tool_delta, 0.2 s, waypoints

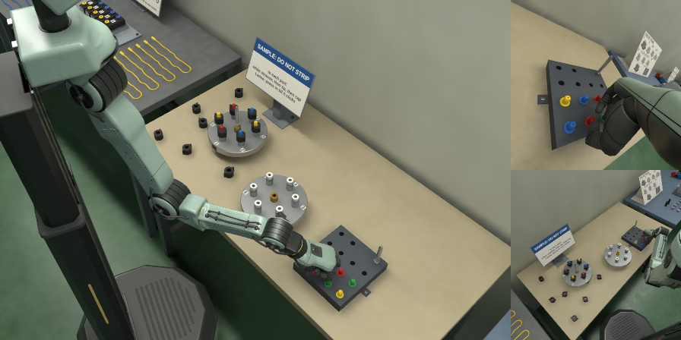R 183 1410 822, 2 100 0, 100 -2 -2, 9, tips 22 36 129, 24 76 131, 8 52 90, -13 48 80. Base. Camera 2328, 0 75 66, 100 0 0

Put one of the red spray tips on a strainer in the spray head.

R500500511t500500500i500499500m500500500r500500500 B500500500
